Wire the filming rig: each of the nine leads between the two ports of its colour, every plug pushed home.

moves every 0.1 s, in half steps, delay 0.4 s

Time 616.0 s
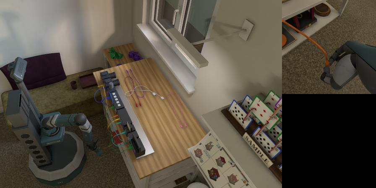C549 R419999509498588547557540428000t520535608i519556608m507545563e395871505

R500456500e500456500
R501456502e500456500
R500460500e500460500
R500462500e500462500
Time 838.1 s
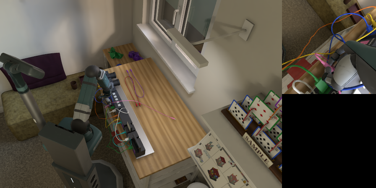C549 R448883552534586461461551577000t517536606i519555609m506545563e434746510

hold
hold
hold
hold
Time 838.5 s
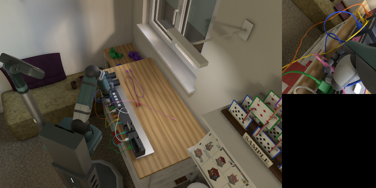C549 R448883552531589468470541586000t517536606i519555609m506545563e434744508

hold
hold
hold
hold
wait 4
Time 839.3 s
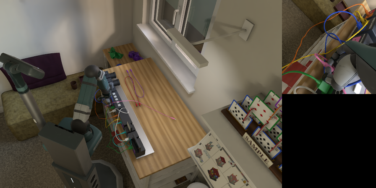C549 R448883552531589468470542586000t517536606i519555609m506545563e434744508

hold
hold
hold
hold
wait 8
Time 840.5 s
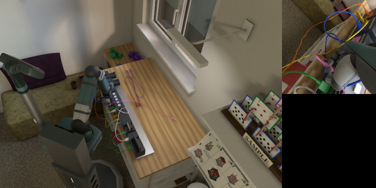C549 R448883552531589468470542586000t517536606i519555609m506545563e434744508

hold
hold
hold
hold
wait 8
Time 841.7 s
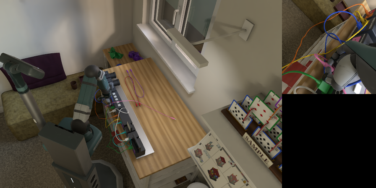C549 R448883552531589468470542586000t516536606i519555609m506545563e434744508

hold
hold
R502500496
R505500493500502500500
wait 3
R501500502
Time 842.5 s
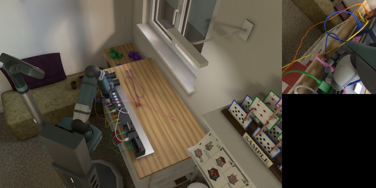C549 R448883551531589468470542586000t516536606i519555609m506545563e434744508

hold
R501500502
R503500503
R504500502
R504500502500502500500
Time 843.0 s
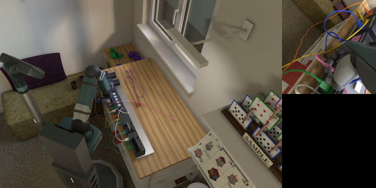C549 R449883551531589467471541586000t516537606i519555609m506545563e435744508

R504498502
R504498502
hold
hold
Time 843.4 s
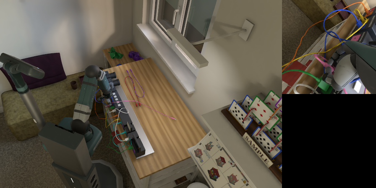C549 R449883552531589467471542586000t516536606i519555609m506545563e435744508

R503498503506504500500
R502496506511506498500
R504496505517502495500t504518489i504482487
R503496503522498494500
R503496503525496492500
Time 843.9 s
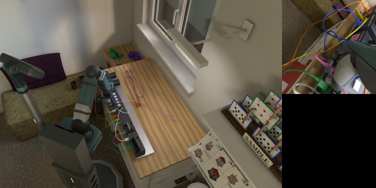C549 R450883552530589467471542586000t516536606i519555609m506545563e435744508

R504496502526496490500t503517490
R504498502526496490500
R504498502525496492500i504482487
R504496502522498491500
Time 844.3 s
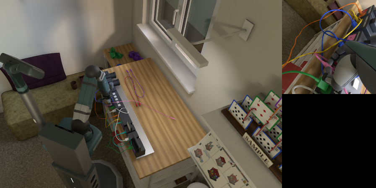C549 R450882553532592477474532591000t517536606i519555609m506545563e435743507

R504494502520498493500
R505496503514500495500
hold
R504496502
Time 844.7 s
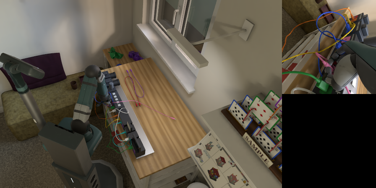C549 R451883553539592495472517595000t517536606i519555609m506545563e435743507

hold
hold
hold
hold
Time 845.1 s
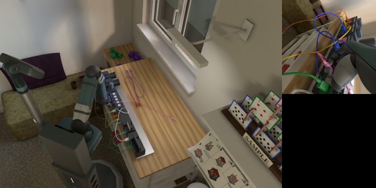C549 R451882554542591504472509596000t517536606i519555609m506545563e436744508

hold
hold
hold
hold
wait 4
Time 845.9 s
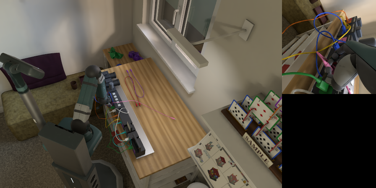C549 R451882554542591504472509596000t517536606i519555609m506545563e436744507

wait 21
R504498502
R505498503t504521487i505479484
R507498505t504521486i505478483
R508498503
R510498505t504522486
hold
R508498506
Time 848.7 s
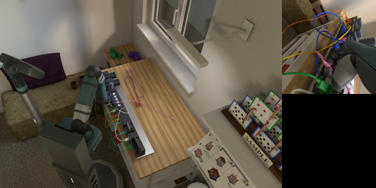C549 R451882554542591504472509596000t517536606i519555609m506545563e436744508

R509498508
R511498506503502500500
R511498506
R508498506
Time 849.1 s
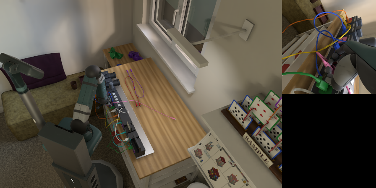C549 R451882554542591503472509596000t517536606i519555610m506545563e436744507

R508498506
hold
R508498506501502502500
R505498506
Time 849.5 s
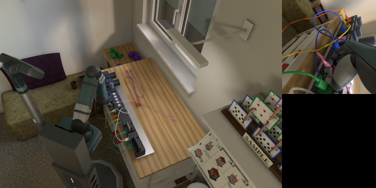C549 R452882554542591503473509596000t517537606i519555610m506545563e436744507

hold
hold
hold
hold
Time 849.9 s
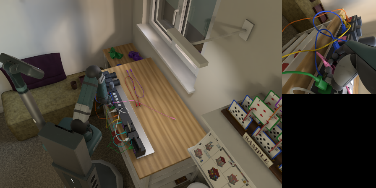C549 R453882554542591503473509596000t517537606i519555610m506545562e437744507

hold
hold
R503498503500500500500
R500500500 B500500500
hold
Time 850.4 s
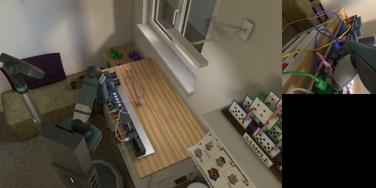C549 R453882554542591503474509596000t516536606i519555610m506545562e437744507

hold
hold
R500500500
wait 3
R500498500
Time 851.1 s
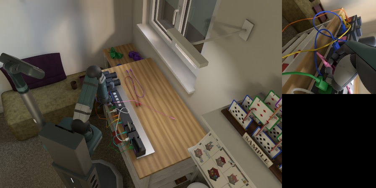C549 R453882555542591503474509596000t516536606i519555610m506545562e437744508

Rt504517490i504483487m500500502
R500496500t503505496i501497494m500498506
R497496500t502493501i499509498m500499507
R496496498502498499500t502490502i499512498m500499509
R495492497t502489503i499512500
R492486497500498500500t501492502i499506501m500500505
R488476495500496500500t501496499
R479462492500494500500t500501498
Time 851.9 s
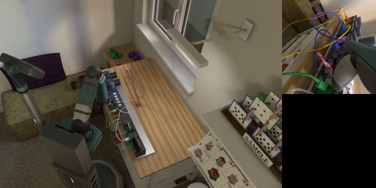C549 R453882555542591503474509596000t516536606i518556609m506544566e436744507

R472450490500494500500
R474438486
R485430483500498500500
R514426482500506500500
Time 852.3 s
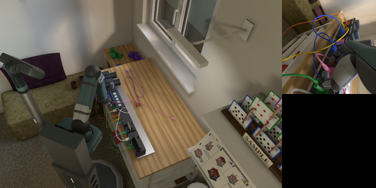C549 R451879554542591505472508596016t518524608i517568608m506544574e435741505

R549426483500514500500
R583440483500522500500
R606458481501528502500
R620478479501532502500
